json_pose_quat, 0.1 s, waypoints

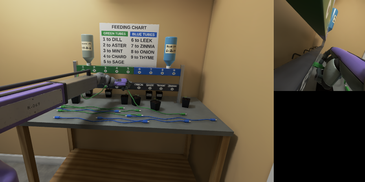R 930 -13 107, 57 -26 -78, 31 -81 50, 0, tips 15 34 106, 19 59 103, 7 32 70, -8 29 66, -18 28 62. Base. Camera -5 -509 402, 87 40 -28, 42 -91 3
{"arm": {"position": [0.930, -0.013, 0.107], "rotation": [0.209, 0.915, 0.227, 0.262], "gripper": 0.000, "thumb": [0.015, 0.034, 0.106], "index": [0.019, 0.059, 0.103], "middle": [0.007, 0.032, 0.070], "ring": [-0.008, 0.029, 0.066], "little": [-0.018, 0.028, 0.062]}, "base": [0.000, 0.000, 0.000]}

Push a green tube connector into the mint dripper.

{"arm": {"position": [0.928, -0.012, 0.109], "rotation": [0.210, 0.915, 0.231, 0.257], "thumb": [0.015, 0.033, 0.106], "index": [0.019, 0.058, 0.103], "middle": [0.007, 0.032, 0.072], "ring": [-0.007, 0.029, 0.066], "little": [-0.018, 0.029, 0.062]}}
